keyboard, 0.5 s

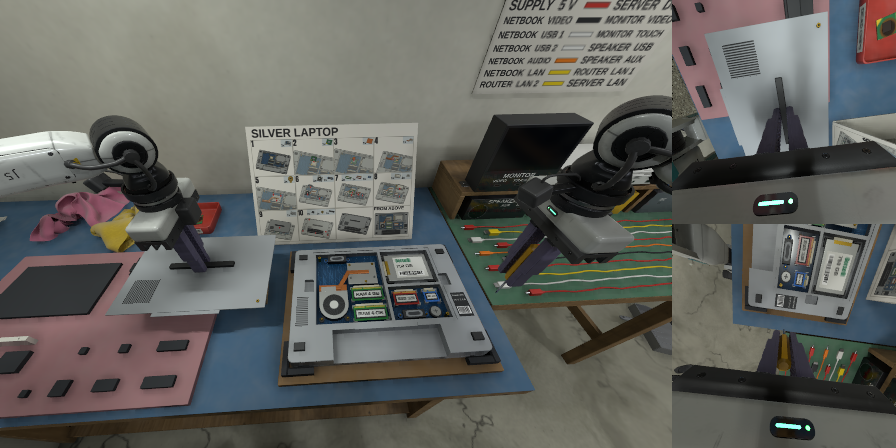R 315 372 247, 0 100 0, -6 0 100, 17. L -279 413 301, -1 100 0, -6 0 100, 11. Base. Head 0 45. Camera 1335, 0 71 71, 100 0 0

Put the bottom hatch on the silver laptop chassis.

R> x17 L> d134 s1 x11
